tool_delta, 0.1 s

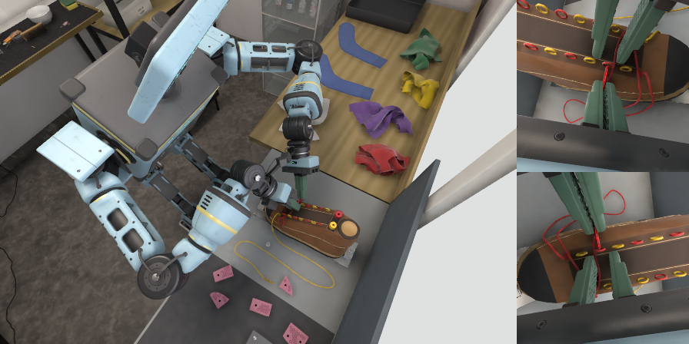R 75 757 307, 61 79 -11, 69 -59 -42, 17. L 106 766 348, 8 65 -76, -70 58 43, 3. Base. Camera 876, -4 87 49, 100 4 0

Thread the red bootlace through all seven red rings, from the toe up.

R501500501500500500500 L505500502500501500497
